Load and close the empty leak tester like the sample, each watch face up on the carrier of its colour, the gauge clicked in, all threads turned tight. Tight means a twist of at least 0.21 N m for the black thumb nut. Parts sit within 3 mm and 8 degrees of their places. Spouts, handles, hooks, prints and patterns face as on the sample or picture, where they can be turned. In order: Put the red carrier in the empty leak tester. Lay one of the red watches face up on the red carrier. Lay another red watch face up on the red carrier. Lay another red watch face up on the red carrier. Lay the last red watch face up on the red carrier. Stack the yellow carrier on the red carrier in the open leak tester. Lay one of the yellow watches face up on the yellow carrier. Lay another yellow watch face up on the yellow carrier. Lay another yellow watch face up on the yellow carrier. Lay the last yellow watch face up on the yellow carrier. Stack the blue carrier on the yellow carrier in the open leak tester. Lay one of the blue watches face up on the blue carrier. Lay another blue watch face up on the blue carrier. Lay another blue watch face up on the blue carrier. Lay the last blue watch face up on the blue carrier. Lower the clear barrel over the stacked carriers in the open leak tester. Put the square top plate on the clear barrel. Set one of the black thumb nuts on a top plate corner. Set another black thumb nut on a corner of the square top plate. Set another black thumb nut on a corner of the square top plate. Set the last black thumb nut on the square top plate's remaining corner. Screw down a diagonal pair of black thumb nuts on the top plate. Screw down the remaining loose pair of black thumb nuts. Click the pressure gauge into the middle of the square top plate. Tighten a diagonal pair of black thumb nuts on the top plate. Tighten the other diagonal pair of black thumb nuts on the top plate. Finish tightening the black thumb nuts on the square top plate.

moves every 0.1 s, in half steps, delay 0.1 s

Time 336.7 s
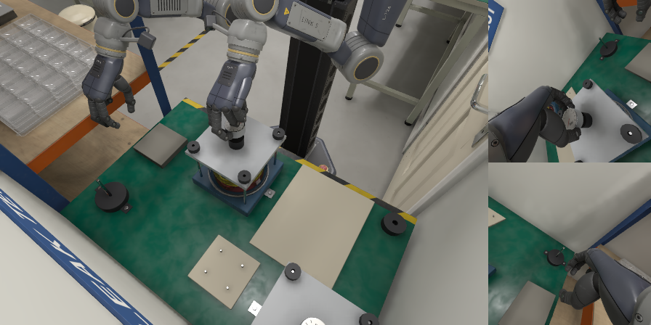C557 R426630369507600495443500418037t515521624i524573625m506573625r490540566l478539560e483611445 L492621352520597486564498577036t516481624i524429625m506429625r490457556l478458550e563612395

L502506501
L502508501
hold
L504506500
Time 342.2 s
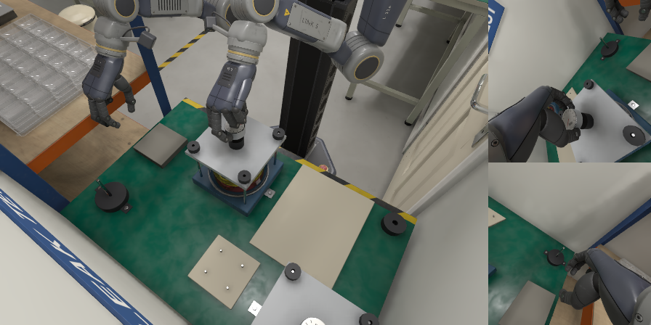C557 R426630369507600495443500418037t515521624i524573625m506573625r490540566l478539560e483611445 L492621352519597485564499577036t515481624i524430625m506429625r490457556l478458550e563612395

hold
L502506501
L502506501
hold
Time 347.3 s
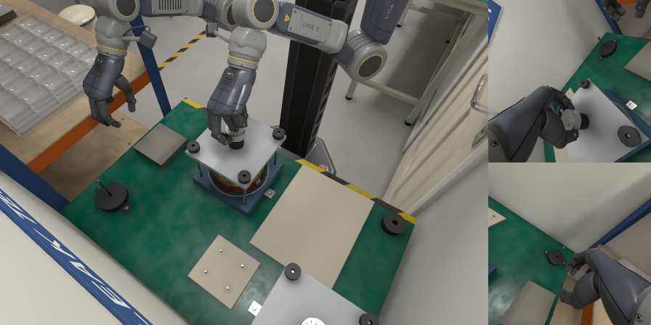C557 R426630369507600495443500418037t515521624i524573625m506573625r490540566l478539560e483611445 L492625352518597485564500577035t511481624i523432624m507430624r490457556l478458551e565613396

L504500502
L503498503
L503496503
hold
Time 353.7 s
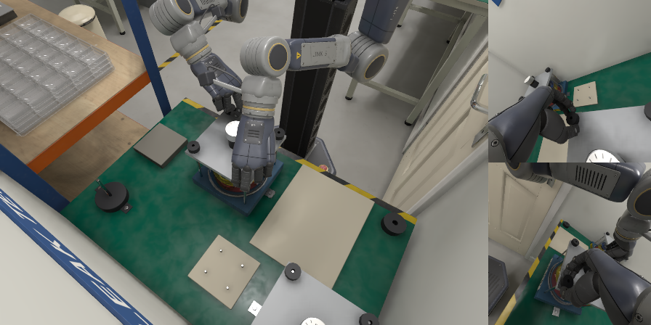C557 R489633376506600496576493436021t515526624i523562625m506563625r490540563l479539556e488614458 L498633328498600493517507598022t515474625i524436625m506437626r490460566l479460559e566613396

Rr500500497l500500498 Lt502479493i499510497m500512495
R501500503499506502500i499494498r500500497l500500498 L501502503499508497500t502480494r500500497l501500497
R501502503499540502500l500500498 L501502503499542497500t502480494i498510497r500500497
R501502503500578500500 L501502503500578500500t501480494l500500498
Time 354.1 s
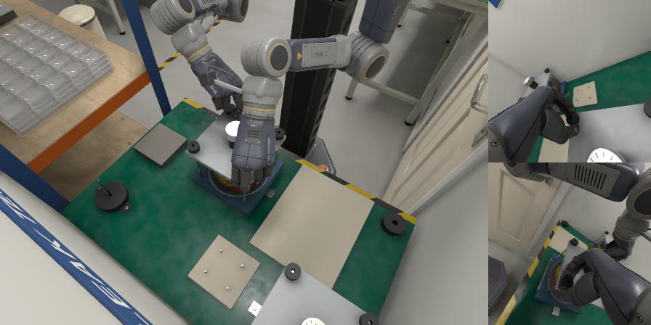C557 R489633376505600495573493432020t515527624i524561625m507563625r490540559l479539554e488614458 L498633328498600493523507597019t516473624i524438625m507439625r490460562l479460556e566613396

R501500503500594500500t502513497m499493497r500501498l500501498 L500502504500594500500t498480494m499511496r500500497l500500498
R499500502500596500500t506516496i499494498m499491496l500501499 L498502505500598500500
R496500500497592501500t510518495i499494498m499488495r500501499l500501499 L495500507500596500500t494481494i499513496m500508497r500499497l500499498
R494500499497590501500r500501499l500501499 L494500508500592500500t493481494i499515495m500506498l500499498
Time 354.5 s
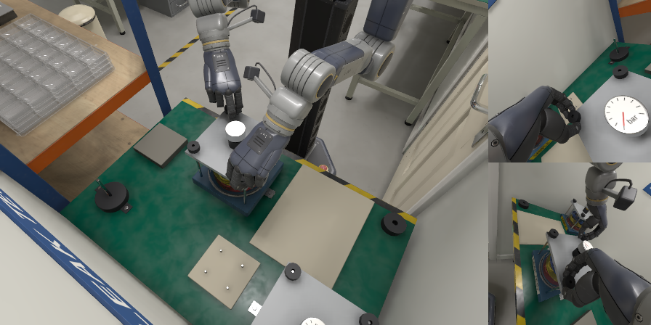C557 R490633376501600494514494401018t511528624i524558624m507565626r490540557l478540552e491613474 L499633327495600496578507562018t520472624i523435626m506442625r491460559l479460554e570613397

R493500501499590502500t509519495i499495499m499485494 L496500509500592500500
R490500502499592502500m499484493r499501499l500501499 L497500512500594500500t492481494r499499498l500499499
R489500504500594500500 L497502512500596500500
R489500506502598501500t500515495i499497499m498482492r500502499 L498500514500600500500
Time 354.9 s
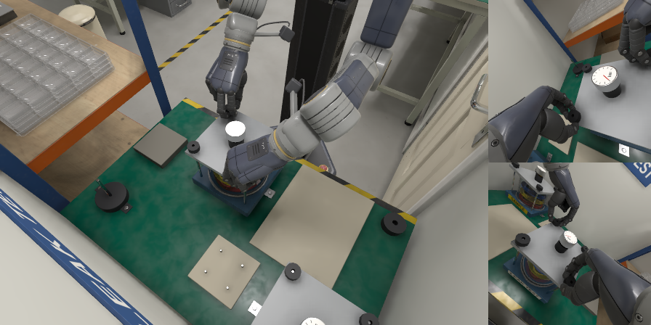C557 R491633375498600494451493413013t518532623i523555623m508565626r490542556l478541551e488613474 L498633326493600499600507501014t513469623i524435626m506445624r490458557l478459552e566611387

R489498510501584503500 L500498515500584500500t502486496m500501500r500498499l500500499
R489498515501546503500t497512496m497483493r500501500 L503498519501548498500t505490497i499513496m500498501
R491498520504516502500t497512496i500498499m498487495 Lt506491497i498517494
Rm499488496 L507496518t507488497i498521494m500500501
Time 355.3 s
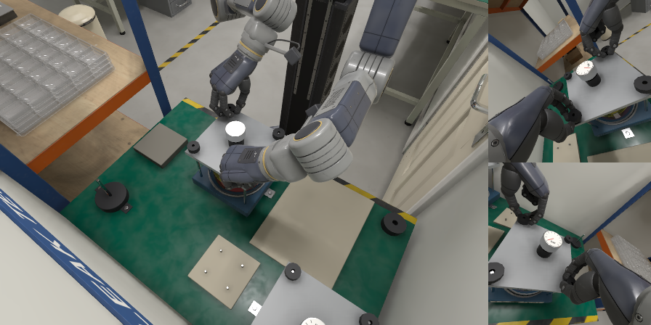C557 R490633374495600494417493444008t521535623i523553623m506563625r490543556l478542550e487614461 L497633326493600502590507457008t509465622i523434626m506448623r490457556l478458551e561605373

Ri499497499m499487495
R499498506498500499500 L501496507500500500500t508487496i498518494
Li497516494m501499500
Rt496513495i499496499m499485494 Lt508486496i496519493
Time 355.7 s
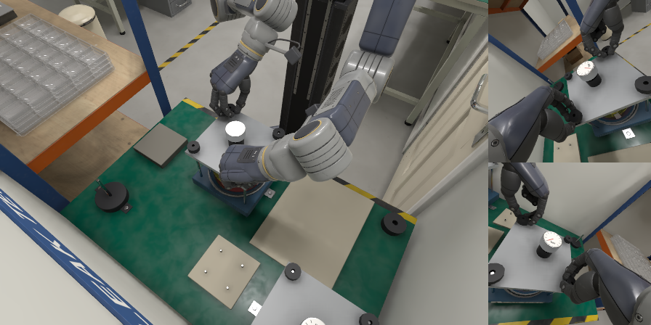C557 R490632373495600493417492444007t520536623i522552623m506563626r490543556l478542550e487614460 L496633326493600502590507457008t510466623i525436626m506449624r490457556l478458551e561605373

Lt509487496m500504497
hold
R500498504500500500500 L500498504500500500500
Lt510486496m500502499
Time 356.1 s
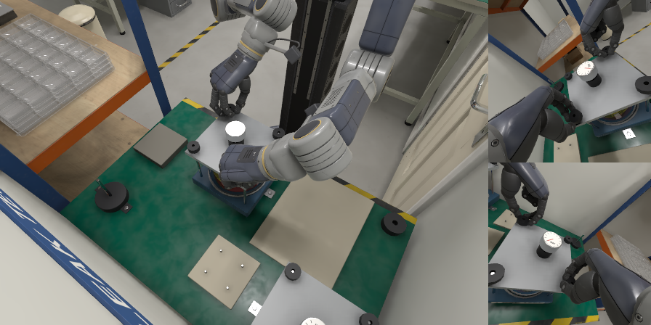C557 R490632373495600493417492444006t520536623i522552623m507563626r490543556l478542550e487614460 L496633326493600502590507457008t510466623i524436626m506450622r490457556l478458551e561605373

hold
Rt497513496i500497499m499484494 Lt506484495i498513496
R501498503500500500500 L501498503500500500500
hold
Lt506483495i498515496m500502500
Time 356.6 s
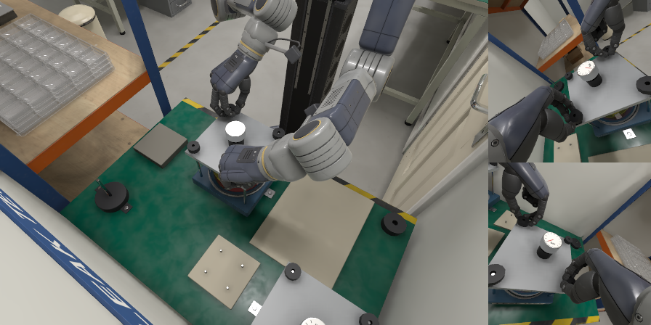C557 R490632373495600492417491444004t520537623i522550623m507562627r490543556l478542550e487614460 L496633326493600502590507458006t510465623i524436626m506451621r490457556l478458551e561605372

R500500504
Rm499485493 Li498516495m500503499
Rt499506498i500499500m500493497 Lt506488496i498513496m500499500r500501501l500500501
Rt500499500i500501500m500501500 Lt505500499i498503498m501488502r500500503l500501503
Rt500499500i500502500m500502500 Lt505512501i498493498m501478503r500502508l501502507
Rt499498500i500503500m500503500 Lt505515502i499490499m500478503r500502508l501502505
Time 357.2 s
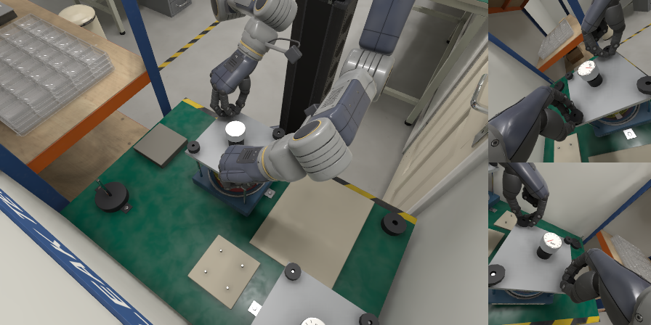C557 R490632373495600492417492444006t520536623i522550623m507563627r490543556l478542550e487614460 L496633325492600502590508458007t510465623i525436626m506449622r490457557l478459552e561605372

Rt499496500i500504500m500503500 Lt505515502i500490500r500502506
Rt498490501i501514502m500507499r500498502l500499502 Lt501508500i500495500r500501503l500500502
Rt496483501i501519502m500509499r500499504l501498505 Lt500502500i500499500
Rt496489501i501516502r500497505l500499504 Lm500499500
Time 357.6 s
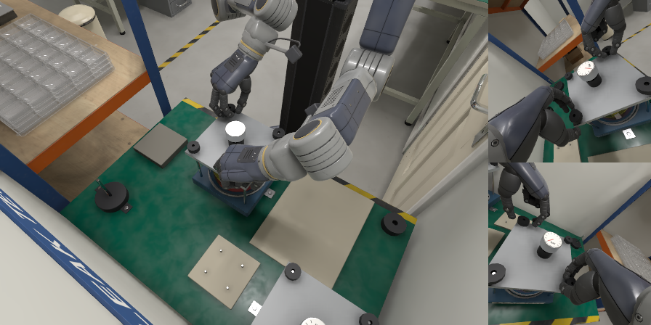C557 R490632373495600492417492444016t520531623i523557623m507568627r490542556l478541551e487614460 L496633326493600502590507458039t516481625i524425625m507427625r490460565l478461557e561605372

Rm500503499r500499506l501498503 Ll501500501
Ri500503500l501499504
Rt499500500i500502500m500499499r500501503l501499504 Ll500500501
Ri500501500r500500502l500501503
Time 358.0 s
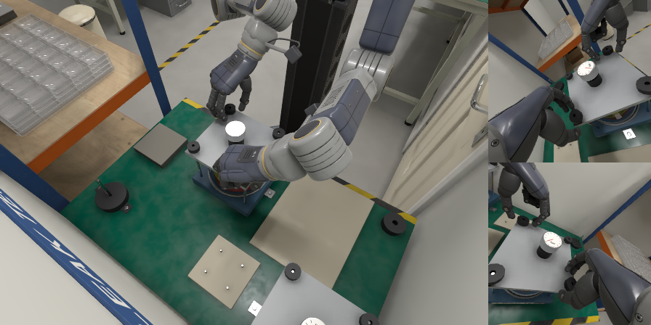C557 R490632373495600492417492444039t516520624i524573625m507575625r490540563l479539556e487614460 L496633326493600502590507458039t515481625i524426625m507426625r490460566l479461559e561605372

R499498508502502501500r500500502l500500501 L503498508500502500500
R495498515506502501500l500500501 L509498515501506498500
R495498515506502501500 L509498515
R496498509504502502500 L505496509
